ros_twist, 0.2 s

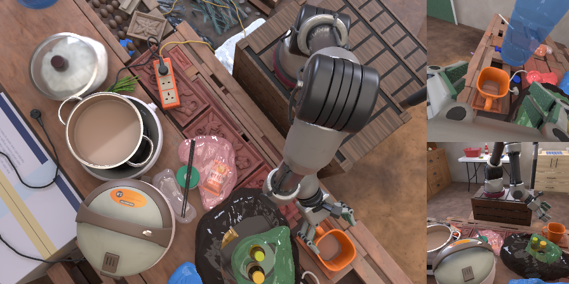R 531 353 197, 3 82 -57, 100 -4 -1, 112. Camera 730 100 1308, -9 -13 -99, -78 62 -1

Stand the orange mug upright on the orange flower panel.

twist: {linear: {x: -0.002, y: -0.001, z: 0.059}, angular: {x: 0.00, y: 0.00, z: 0.00}}
gripper: {position: 0.112}
